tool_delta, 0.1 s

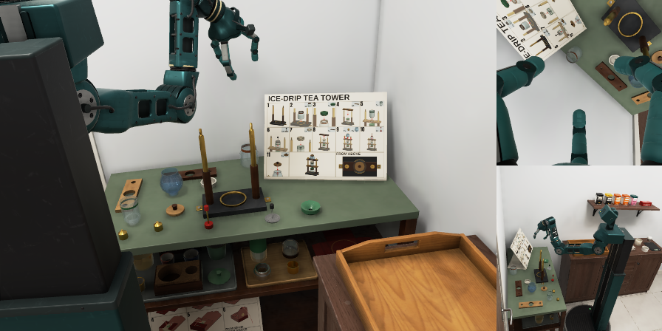R -53 294 1151, 18 94 29, -94 25 -24, 89, tips 0 -53 152, 46 26 152, -46 26 152. Base. Camera 743, -3 47 88, 100 7 0

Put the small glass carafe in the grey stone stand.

R501500499500500500501t500500500i500500500m500500500 B530501532
